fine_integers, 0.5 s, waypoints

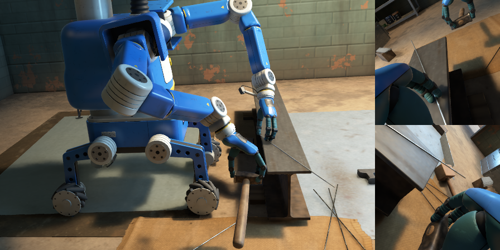R 395 -338 213, -7 -9 -99, 98 -17 -5, 58, tips 14 11 125, 25 79 125, -1 89 126. L 476 -11 216, -20 -12 -97, -39 92 -3, 59, tips 15 -10 125, 21 -84 125, 4 -84 125. Base. Camera 379 -1467 784, -12 94 -33, 99 10 -8
39548,-33758,21338,23719,20116,-1798,5770,1434,1134,12454,2483,7912,12520,-62,8897,12576,47632,-1051,21594,5685,-28632,1101,5871,1532,-1030,12462,2111,-8357,12529,418,-8444,12499,0,0,0

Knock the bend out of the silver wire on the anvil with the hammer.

39557,-33763,21449,23677,20081,-1862,4279,1763,4471,11759,2075,6188,12251,403,7455,12327,51835,69,21303,2548,-29025,664,6051,1408,-857,12366,2111,-8457,12529,438,-8333,12514,13,5,2
